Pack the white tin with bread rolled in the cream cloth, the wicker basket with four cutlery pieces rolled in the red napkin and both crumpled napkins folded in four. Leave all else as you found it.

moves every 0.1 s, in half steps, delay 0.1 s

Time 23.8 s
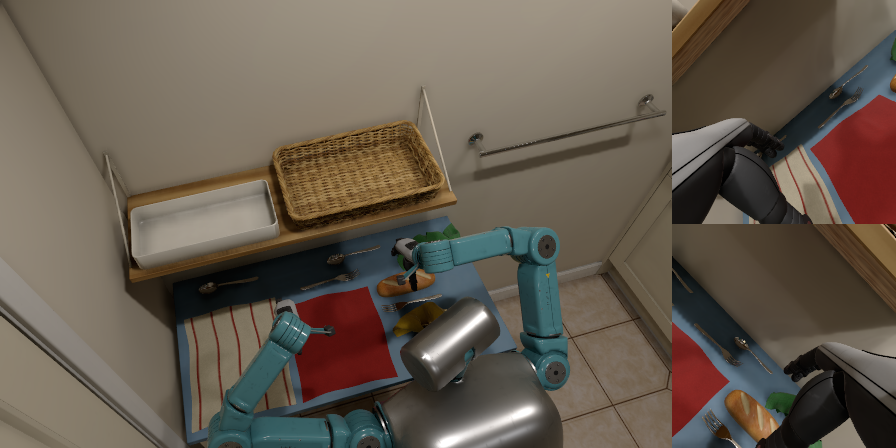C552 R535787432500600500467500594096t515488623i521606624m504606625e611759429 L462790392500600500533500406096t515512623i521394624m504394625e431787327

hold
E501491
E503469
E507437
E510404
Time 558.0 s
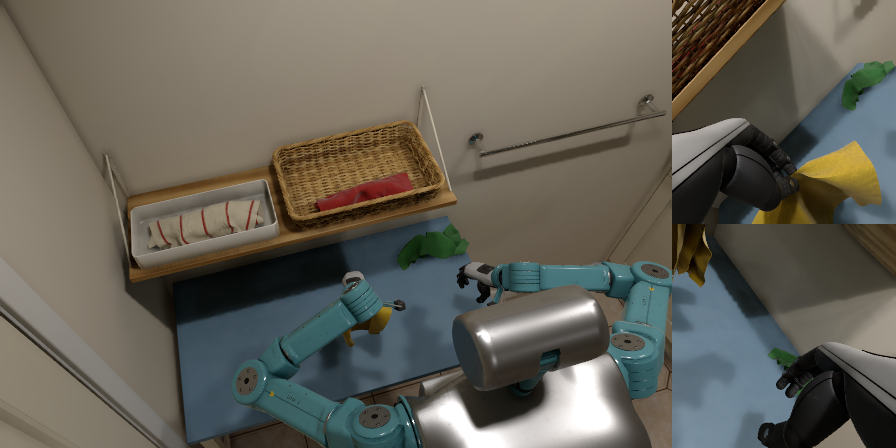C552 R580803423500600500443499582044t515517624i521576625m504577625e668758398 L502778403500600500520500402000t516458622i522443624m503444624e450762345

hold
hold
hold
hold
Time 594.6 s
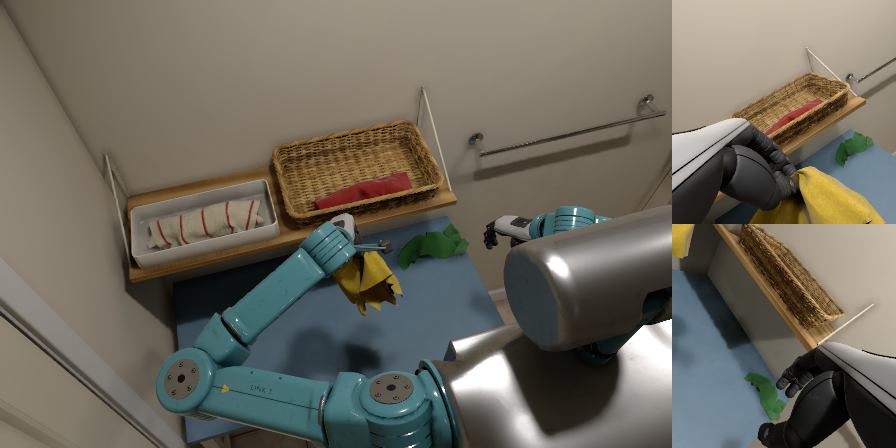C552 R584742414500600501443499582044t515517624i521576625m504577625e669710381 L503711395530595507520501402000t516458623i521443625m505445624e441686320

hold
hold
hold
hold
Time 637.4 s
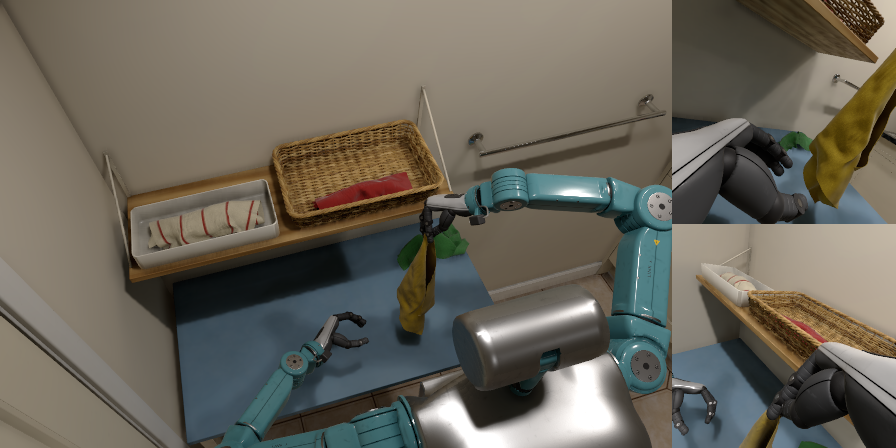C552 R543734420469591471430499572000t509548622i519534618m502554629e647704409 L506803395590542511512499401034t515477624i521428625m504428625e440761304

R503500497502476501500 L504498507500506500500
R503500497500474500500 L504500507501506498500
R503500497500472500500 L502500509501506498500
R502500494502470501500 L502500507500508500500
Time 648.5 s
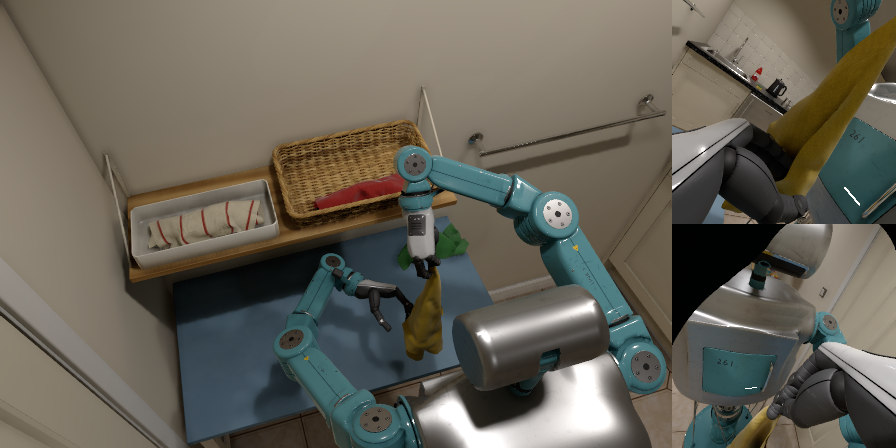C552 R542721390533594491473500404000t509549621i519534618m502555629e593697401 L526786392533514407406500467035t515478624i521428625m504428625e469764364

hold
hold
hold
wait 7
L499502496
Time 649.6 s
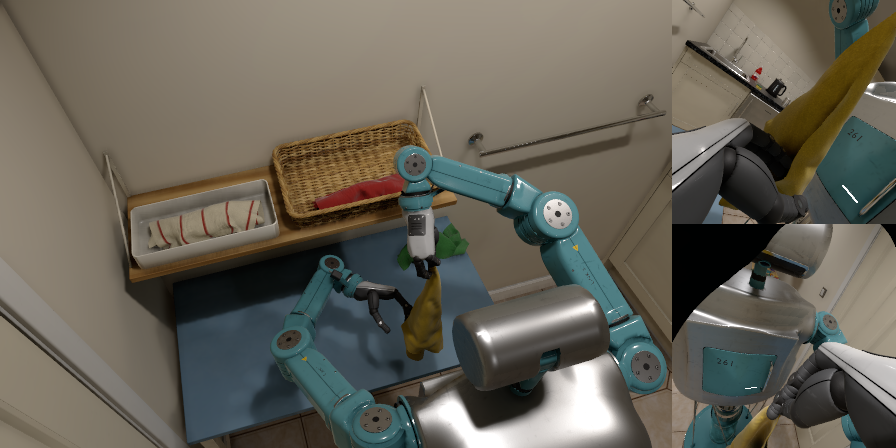C552 R542721390533594491473500404000t509549621i519534618m502555629e593697401 L526786391533514407406500467035t515478624i521428625m504428625e468763364

L498502493
L498504491
L497504489
L497504487
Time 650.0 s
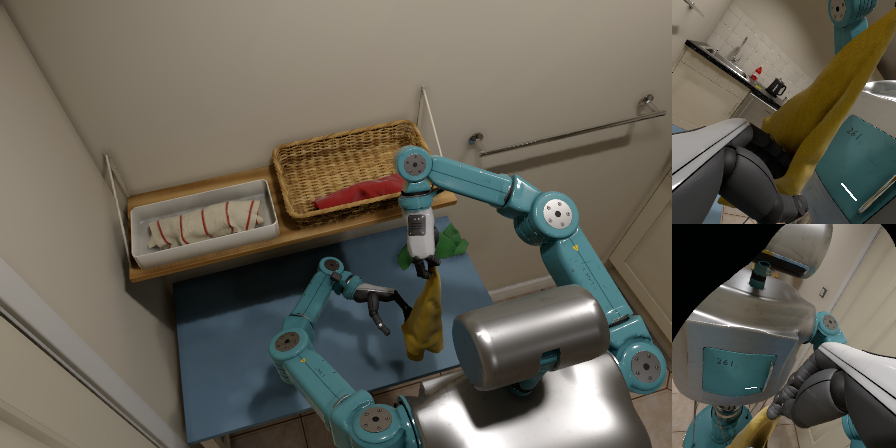C552 R542721390533594491473500404000t509549621i519534618m502555629e593697401 L526787389533514407406500467035t515478624i521428625m504428625e466764362

L497502487
L497504487
L497504489
L497504489
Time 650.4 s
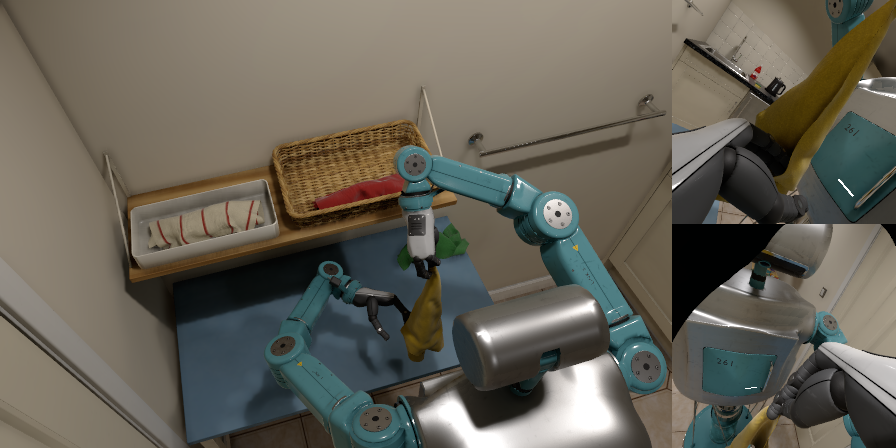C552 R542721390533594491473500404000t509549621i519534618m502555629e593697401 L525787387533514407406500467035t515478624i521428625m504428625e464764360

L498502491
hold
hold
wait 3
L499502496502500501500
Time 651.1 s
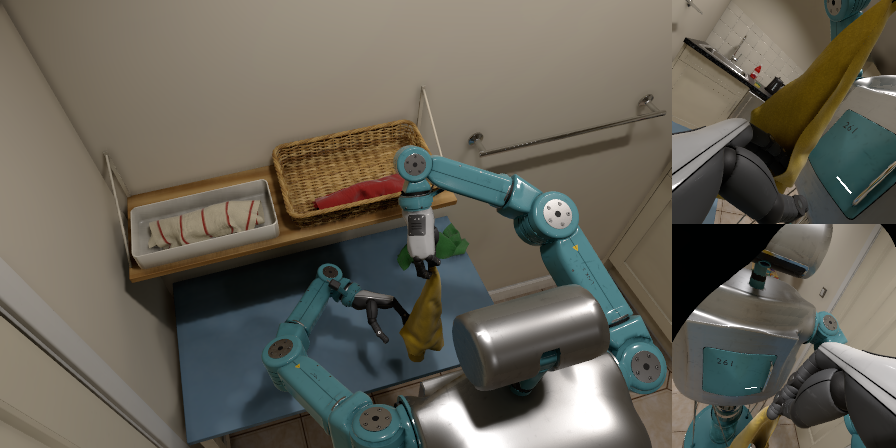C552 R542721390533594491473500404000t509549621i519534618m502555629e593697401 L525788386533514407406500467035t515478624i521428625m504428625e463765359

L498502491
L497502489
L497504489
L499504489
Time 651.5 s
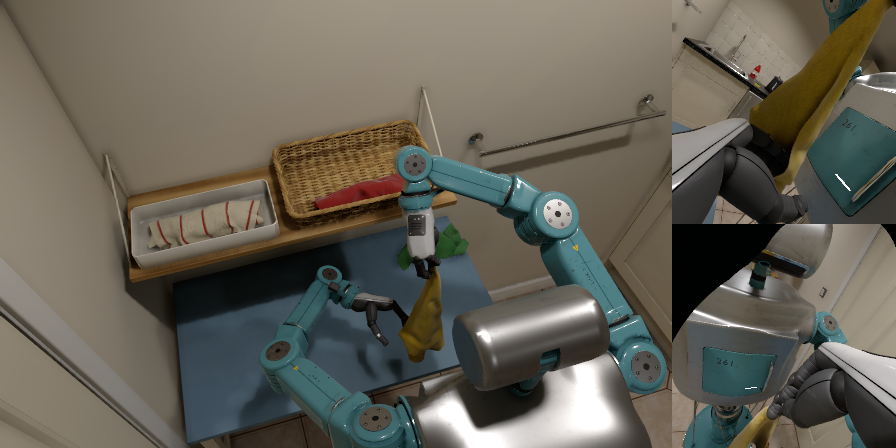C552 R542721390533594491473500404000t509549621i519534618m502555629e593697401 L524788384533514407406500467035t515478624i521428625m504428625e462765357

L498502491
L500500494
hold
hold
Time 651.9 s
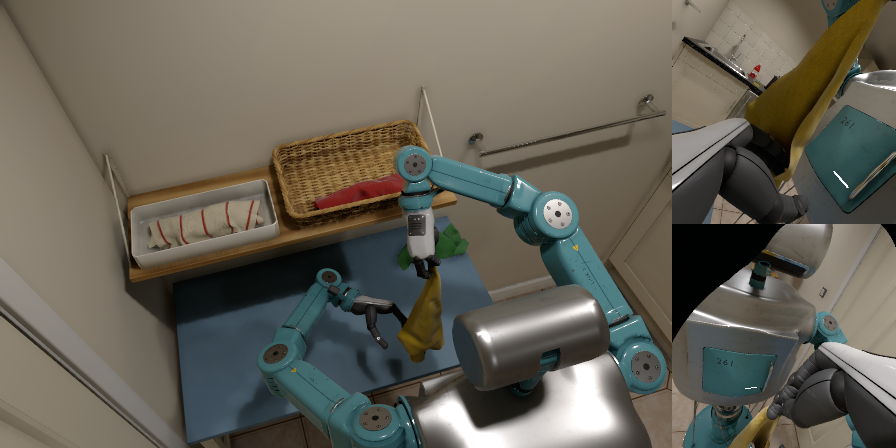C552 R542721390533594491473500404000t509549621i519534618m502555629e593697401 L524789382533514407406500467035t515478624i521428625m504428625e461765356

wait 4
L502500501t500498500i500501500
L504502501t501492498i500505499m500502499
L504502501t500496500i500504500m500504500
L504500501t500493499i500504500m500503500
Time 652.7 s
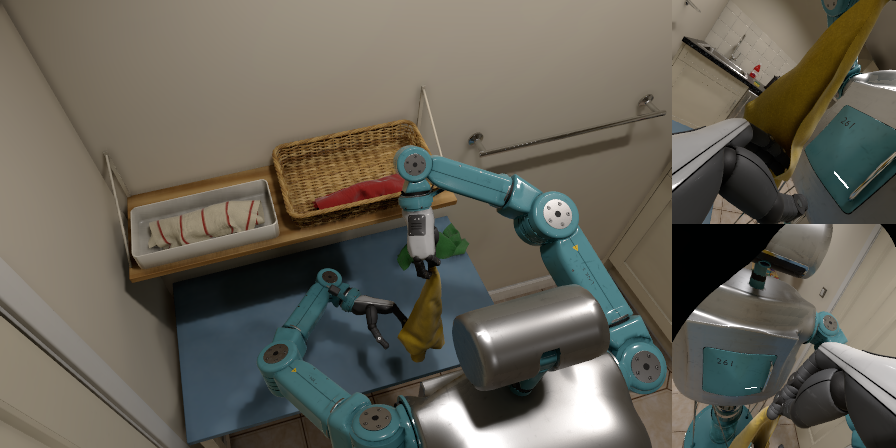C552 R542721390533594491473500404000t509549621i519534618m502555629e593697401 L525789382533514407406500467029t516474623i521431625m504429625e461765357

L504500501t500502501i500500501m500500501
L506500502t500498500i500504500m500504500
L506500502t500498501i500504500m500505500
L504500501i500505500m500505500
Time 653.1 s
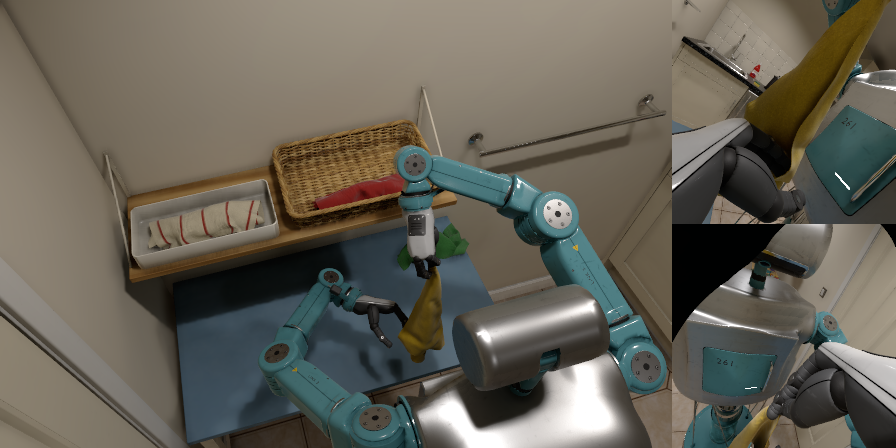C552 R542721390533594491473500404000t509549621i519534618m502555629e593697401 L526789383533514407406500467024t515472624i521434625m504433625e462766357

L504500501t500497500i500504500m500505500
L506500502t500496499i500503499m500501499
L506500502t501484495i500510497m500505498
L504500501t500497500i500504500m500504500
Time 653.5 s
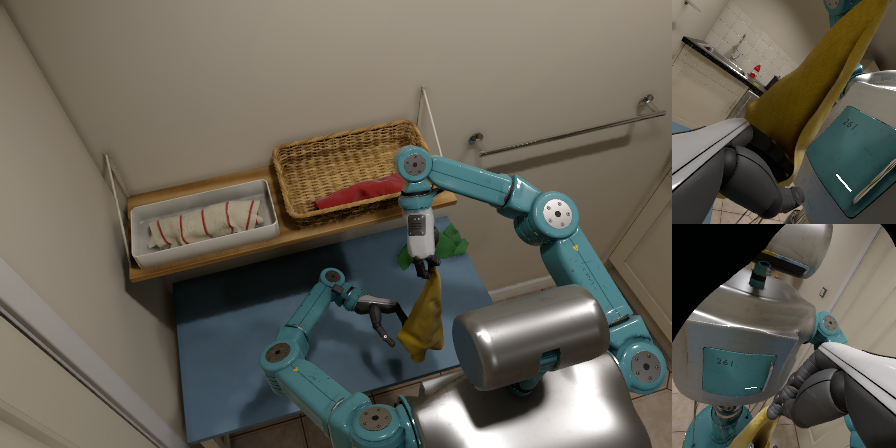C552 R542721390533594491473500404000t509549621i519534618m502555629e593697401 L527789383533514407406500467014t516467624i521439625m505438625e462766357

L504500501t499501501m500503501
L506500502t499503502i500500501m500503501
L506500502t500499501i500503500m500504500
L504500501t500497500i500504500m500505500
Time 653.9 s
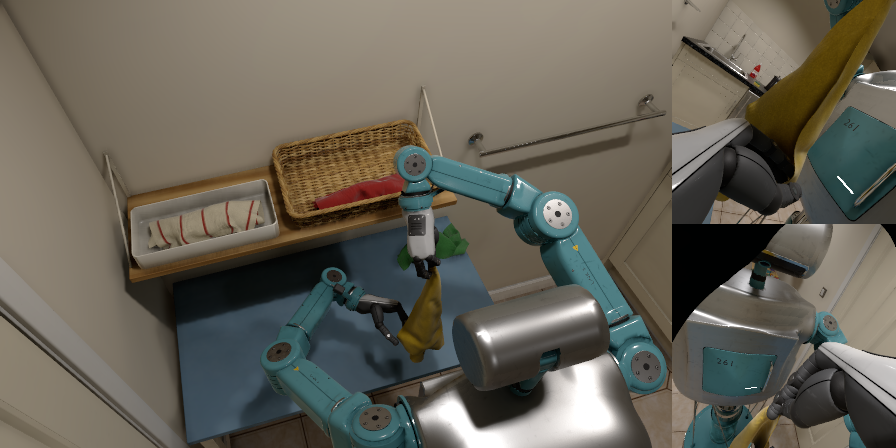C552 R542721390533594491473500404000t509549621i519534618m502555629e593697401 L528789383533514407406500467006t515464624i521443625m505442625e463766358

Lt500496500i500504500m500505500
Lt500496500i500504500m500505500
Li500504500m500505500
Lt500496500i500505500m500505500
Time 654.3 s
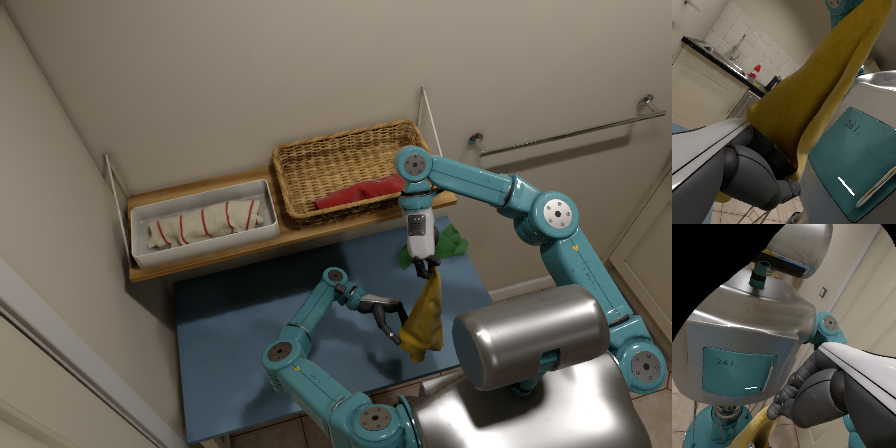C552 R542721390533594491473500404000t509549621i519534618m502555629e593697401 L528789383533514407406500467000t515461624i521447626m505449625e463766358

Lt500494500i500506499m500504500
hold
Lt501485495i499510496m500505497
Lt503471487i497520491m501510494
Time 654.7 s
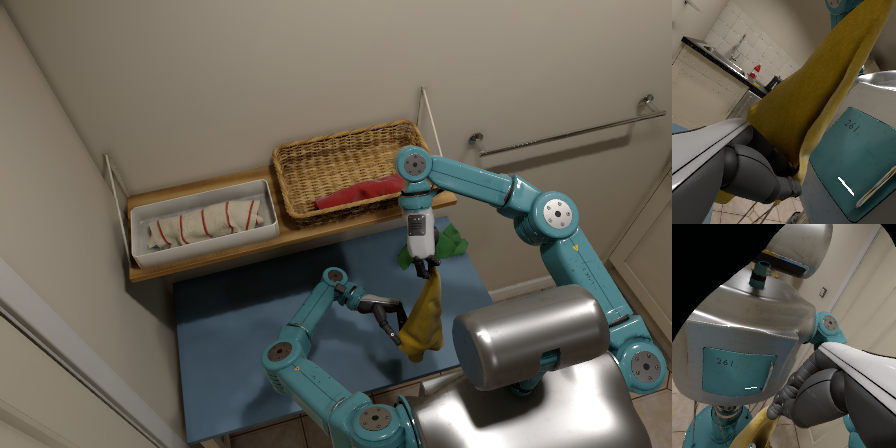C552 R542721390533594491473500404000t509549621i519534618m502555629e593697401 L528789383533514407406500467000t515461626i522449626m504451626e463766358

Lt505459477i496527486m501514492
hold
hold
L498502499498500499500i496523487m501516490
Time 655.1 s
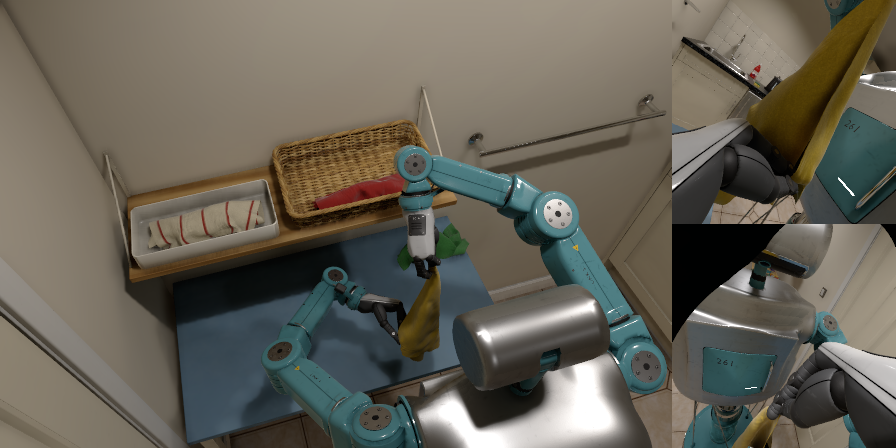C552 R542721390533594491473500404000t509549621i519534618m502555629e593697401 L528789383533515407406500467000t512457624i522453624m504450627e463766358

hold
hold
hold
hold
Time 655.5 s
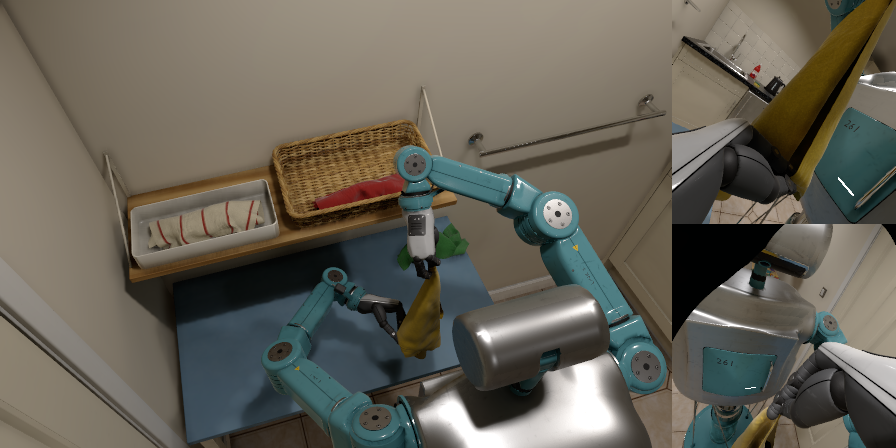C552 R542721390533594491473500404000t509549621i519534618m502555629e593697401 L528789383533514407406500467000t512456624i521453625m503451626e463766358

hold
hold
hold
hold
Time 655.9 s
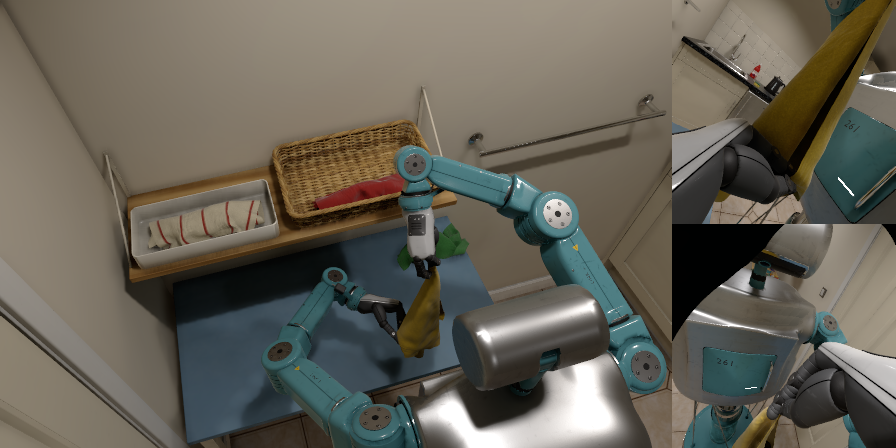C552 R542721390533594491473500404000t509549621i519534618m502555629e593697401 L528789383533514407406500467000t512456624i521453625m503451627e463766358

Li496524486
hold
hold
hold
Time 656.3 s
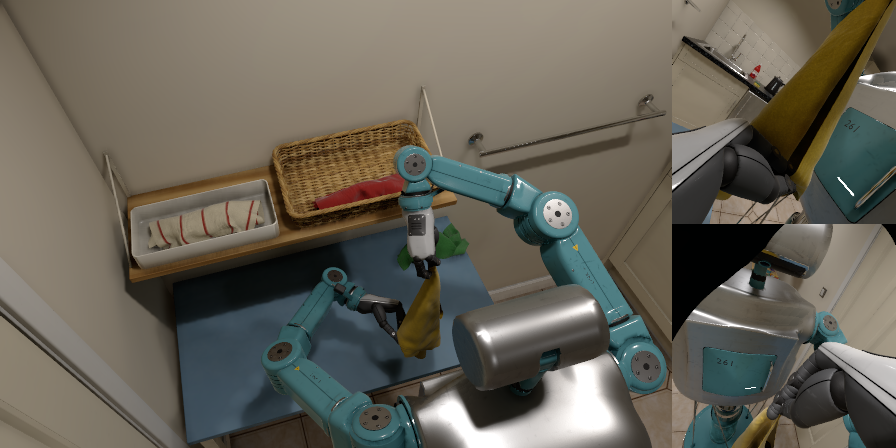C552 R542721390533594491473500404000t509549621i519534618m502555629e593697401 L528789383533514407406500467000t512456624i522453625m503451627e463766358

hold
hold
hold
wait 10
R503502505501508498500 L496498501502494501500
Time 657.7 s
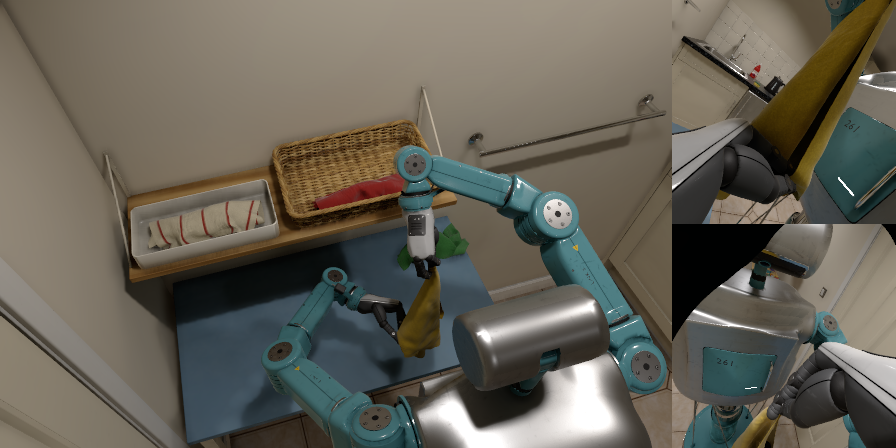C552 R542721390533594491473500404000t509549621i519534618m502555629e593697401 L528789383533514407406500467000t512455624i522453625m503452626e463766358

R506504508499516498500 L489496501504488501500
R506506510499520498500 L485494502506486502500
R506506510500522500500 L484494504506486502500e478502473
R507508510500522500500e530512521 L484494504503484503500
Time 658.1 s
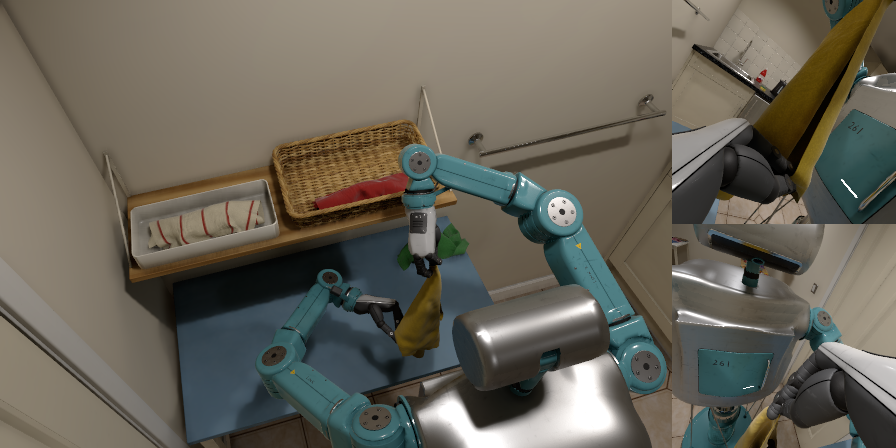C552 R543722392533594487462500407000t509549621i519534618m502555629e598697404 L526788384540517410409500459000t512456624i522453625m503452626e459766354

R507508510500522500500 L485494502503484503500
R507508510499522498500 L484494504505484504500
R507506510499522498500 L484494504505486504500
R507508510498522499500 L483492501505484504500
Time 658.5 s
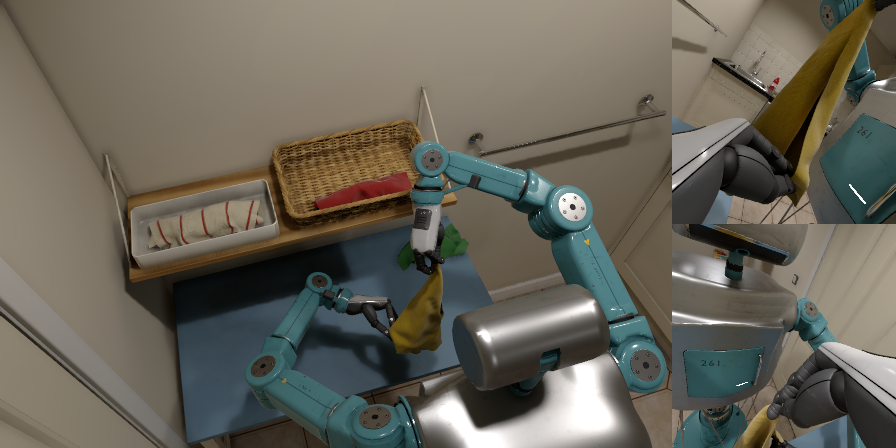C552 R544723393531593482448501415000t509549621i519534618m502555629e604700407 L523787385549521416414500449000t512456624i522453625m503452626e454764348

R509510513500524500500 L482492503505484504500
R509510513501526498500e535516516 L482492503505482504500
R509510513499528498500 L484492504505482504500
R509512513498528499500 L482492503505482504500
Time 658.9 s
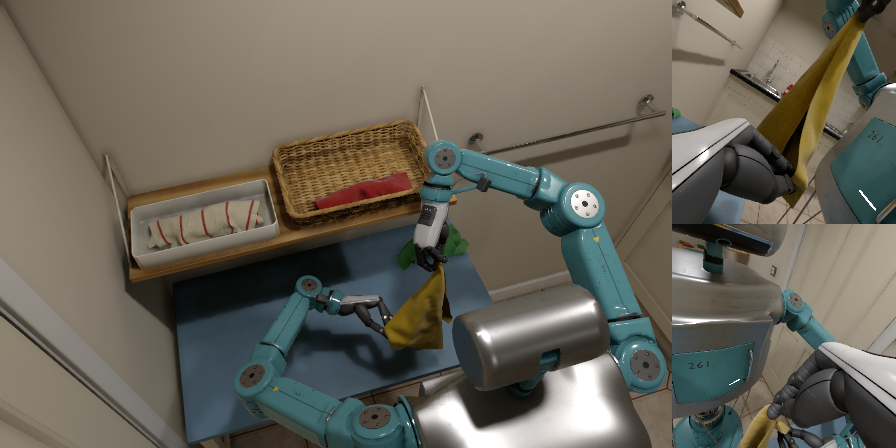C552 R546725396528593476434501425000t509549621i519534618m502555629e612702410 L520785386559526423421500439000t512456624i522453625m503452626e449762342

R510512515498528499500 L482490503505482505500
R510512515498528499500e540522513 L482490503505480505500m502514492
R510512515498530499500e540524513 L482490505507480506500
R510514515498532499500e542524512 L482490505506480508500
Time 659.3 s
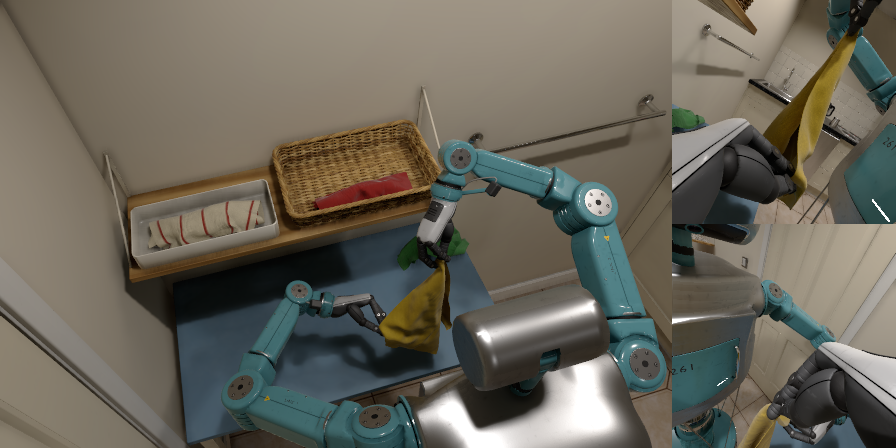C552 R548728399523592469419500441000t509549621i519534618m502555629e620706413 L517784387568531433430499429000t512456624i522453625m504452626e444759335

R512514516498532499500t510529483e543524510 L482490505506480508500
R512516516498532499500e544518506 L482488503506480508500m501515491
R512516516498534499500e547512503 L482488503506480508500
R512516516498534499500e551502497 L484486506506478508500
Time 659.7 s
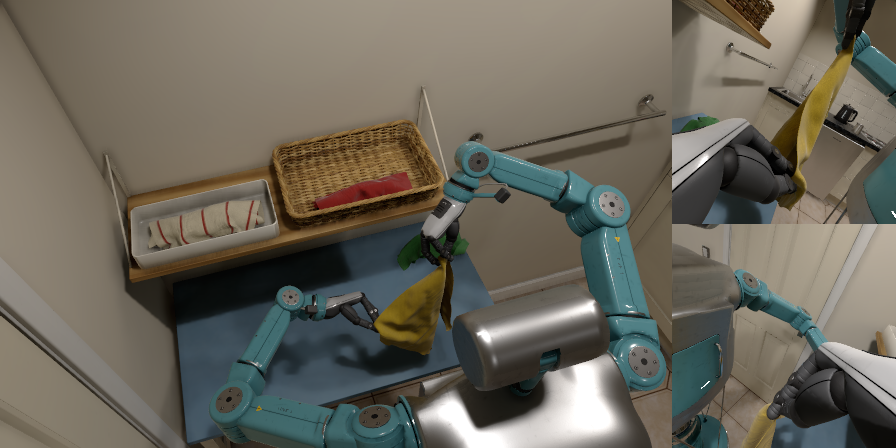C552 R550731402516592463408500461000t509549621i519534618m502555629e630710414 L513782388574538445441499420000t512456624i522453625m504452626e440755328

R512516516496534499500 L484486506506478508500
R512518518496534499500 L484488506506480508500
R512520518498536499500 L486488506507480510500
R512520518498536499500 L488486507507480510500
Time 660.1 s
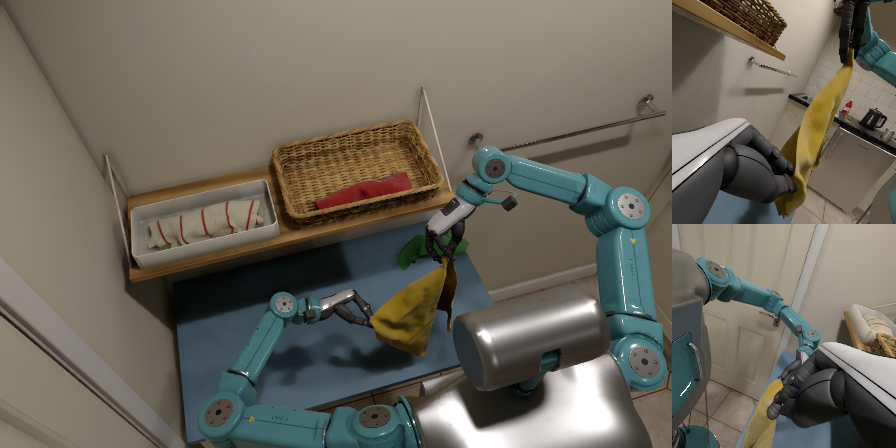C552 R552735405506591458401500486000t509549621i519534618m502555629e640710413 L510779390579545459454500411000t512456624i522453625m504452626e437750321

R514518516498536501500 L488484505506478510500
R512520516498536501500 L488484505505478512500
R512520516496534501500 L488486507504480514500
R512520516496534501500e537496485 L488486507503480513500
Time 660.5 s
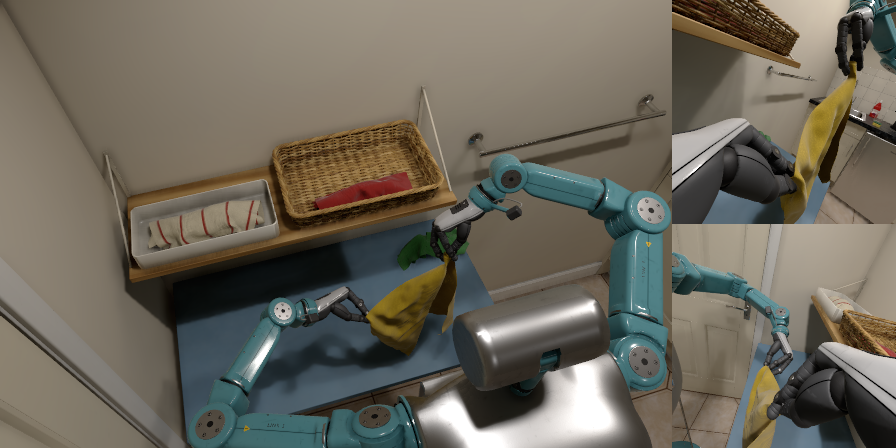C552 R554739408495590457401500512000t509550621i519534618m502555629e650712411 L508776392580553473468501405000t512456624i522453625m504452626e435745315

R512520516498534501500 L488486507503480513500
R512520516498534501500 L490484506503480513500
R512522516498534501500 L490484506502480515500
R512522516498532501500 L492484506500480516500i496524486
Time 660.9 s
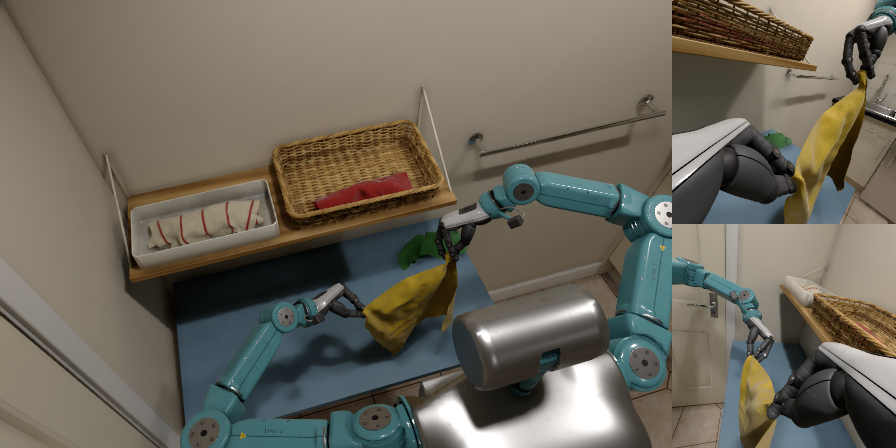C552 R556743412483589457407500536000t509550621i519534618m502555629e657711407 L505773394578561486482500402000t513456624i522453625m504452626e434740310

R511522513497532503500 L492484506500480516500
R511522513497532503500 L492486506500482515500
R511520513497530503500e523492484 L492486506500482515500
R509520513498528501500 L494486507498482514500
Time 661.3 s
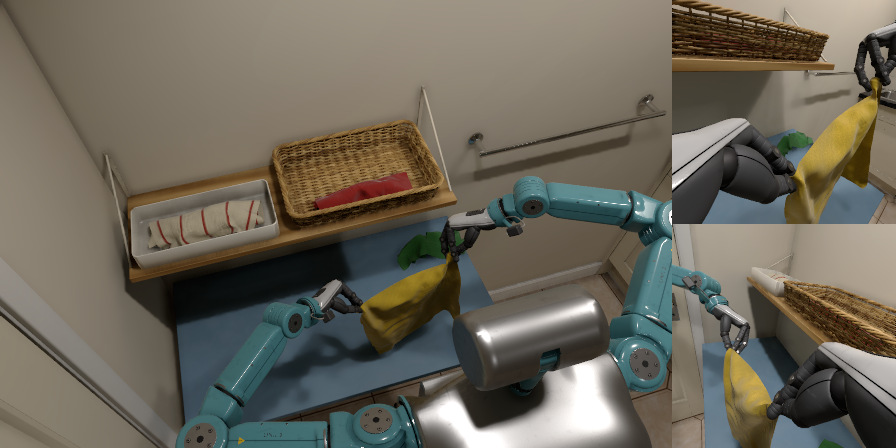C552 R558748415471587460418499557000t509550621i519534618m502555629e663711404 L503771396571570496495499400000t513455623i522452625m504452626e434737309

R509520513498528501500 L494486507498482514500
R509522511497526503500 L494486507498484516500
R509520511497526503500 L494486507498484516500
R507520510498526501500 L496486507500486515500
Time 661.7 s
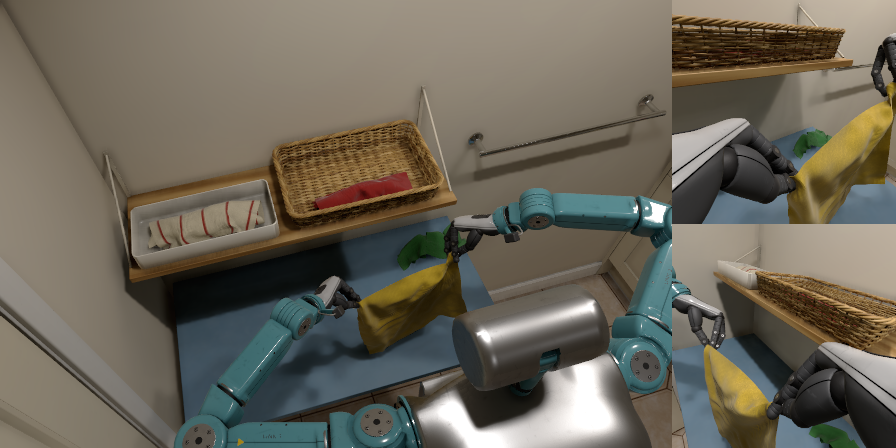C552 R559752418462586465431499572000t509550621i519534618m502555629e667710402 L501768397563577504508498400000t512454623i522451625m504451627e434736310

R507518512498524501500 L496488505499486512500
R507516510497524503500 L499488504499486512500
R507518510497522503500 L498488506498486514500t508467481
R506518510499522502500e505498497 L498488506498488514500
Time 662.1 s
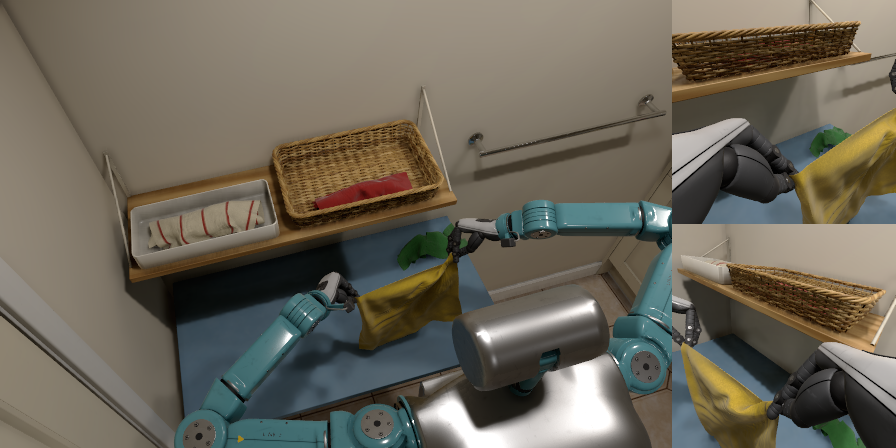C552 R561756420455584470444499583000t509550621i519534618m502555629e668711401 L500765399555583509519499402000t512453623i522451625m504450627e434735313

R506518508498522501500 L496490505499488512500
R506516508498520501500 L496490505497488512500
R506516508498520501500 L498490506497488512500
R506516510499520502500 L500488506499488512500e503490528
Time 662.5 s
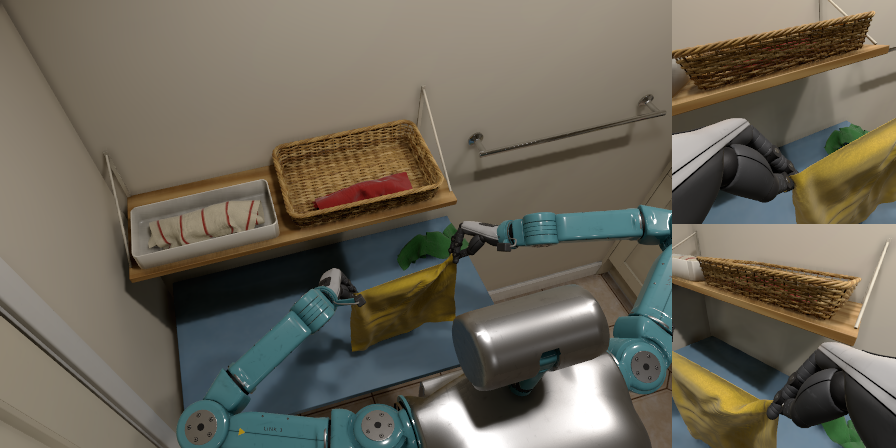C552 R562759422450583476457500590000t509550621i519534618m502555629e669712401 L500763400546588512527499404000t512453623i522452625m504450627e434735318

R506516508499518504500 L498490506499488510500
R505510505499512502500 L497494503498492508500
hold
L498500499500500500500
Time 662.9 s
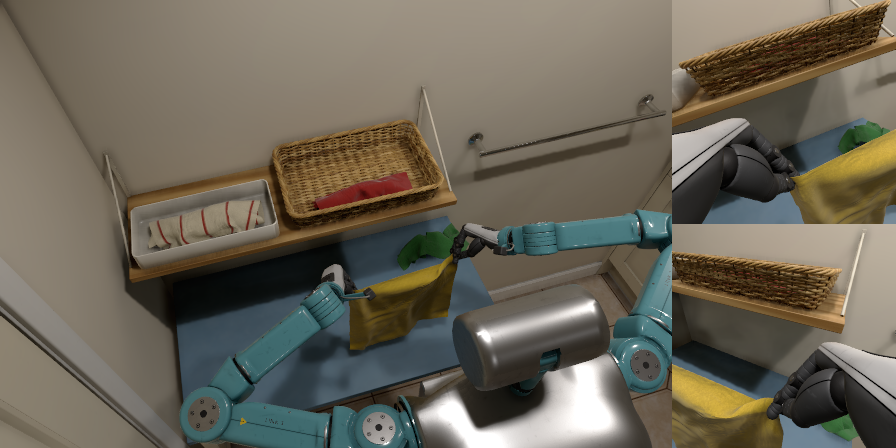C552 R562762424446582482467500594000t509550621i519534618m502555629e669713401 L499762401540591514534500406000t512453623i522452625m504450627e435733322

hold
hold
hold
hold
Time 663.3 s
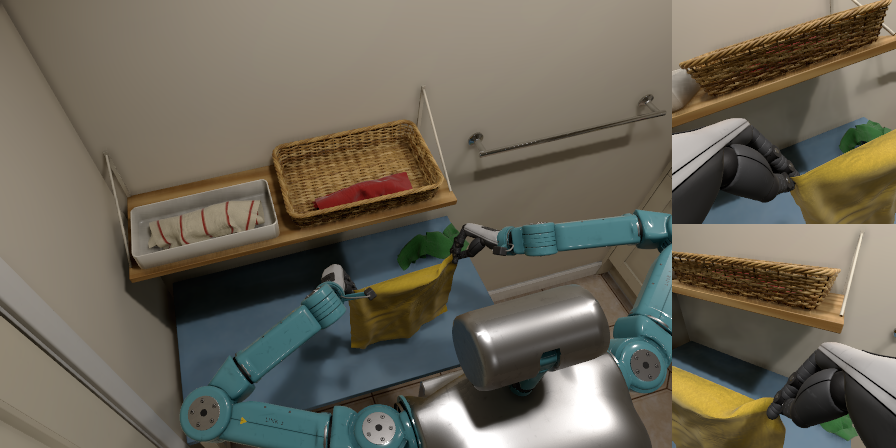C552 R562762424446582482467500595000t509550621i519534618m502555629e669713401 L499762401540591515534500406000t512453623i522452625m504450627e435733322

hold
hold
hold
hold
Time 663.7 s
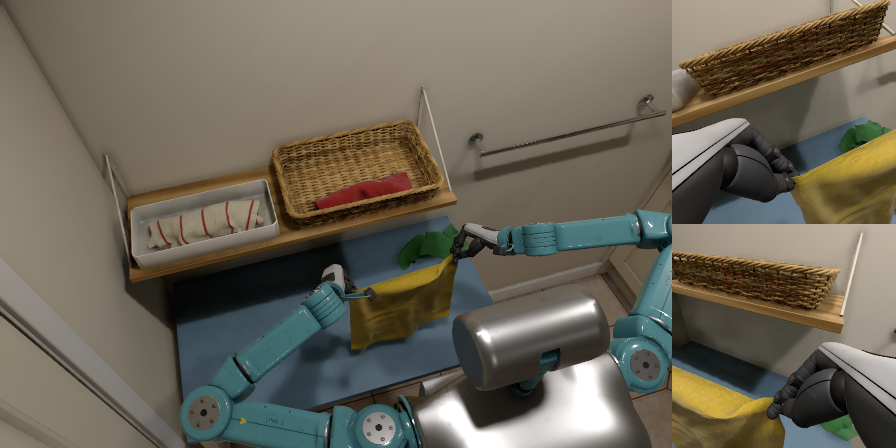C552 R562762424446582482467500595000t509550621i519534618m502555629e669713401 L499762401540591515534500406000t512453623i522452625m504450627e435733322

hold
hold
hold
hold
